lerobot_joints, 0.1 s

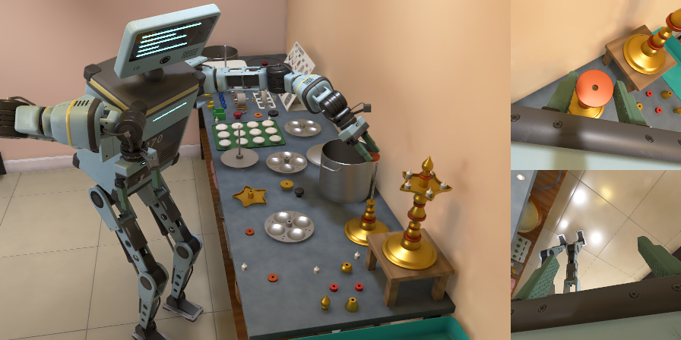R joints 16 122 21 118 123 -85 35, 373 -374 383, 0 0 -100, 0 -100 0, 110. L joints 120 30 -94 60 -113 53 39, 789 265 326, 73 1 -68, 0 -100 -2, 51. Torso joints 436. Base. Camera 1235 -1139 1169, -46 71 -54, 84 54 0
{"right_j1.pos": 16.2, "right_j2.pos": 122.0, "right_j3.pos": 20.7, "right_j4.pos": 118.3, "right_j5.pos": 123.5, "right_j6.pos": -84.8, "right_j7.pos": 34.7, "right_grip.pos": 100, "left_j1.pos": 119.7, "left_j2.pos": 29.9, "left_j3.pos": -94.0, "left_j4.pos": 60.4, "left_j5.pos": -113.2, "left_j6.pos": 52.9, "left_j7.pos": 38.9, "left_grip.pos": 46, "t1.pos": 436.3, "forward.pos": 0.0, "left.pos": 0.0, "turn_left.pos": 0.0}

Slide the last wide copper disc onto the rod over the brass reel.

{"right_j1.pos": 16.3, "right_j2.pos": 122.0, "right_j3.pos": 20.7, "right_j4.pos": 118.4, "right_j5.pos": 123.5, "right_j6.pos": -84.9, "right_j7.pos": 34.7, "right_grip.pos": 100, "left_j1.pos": 118.9, "left_j2.pos": 26.6, "left_j3.pos": -93.2, "left_j4.pos": 53.4, "left_j5.pos": -111.8, "left_j6.pos": 51.0, "left_j7.pos": 35.0, "left_grip.pos": 38, "t1.pos": 436.3, "forward.pos": 0.2, "left.pos": -0.1, "turn_left.pos": 0.0}
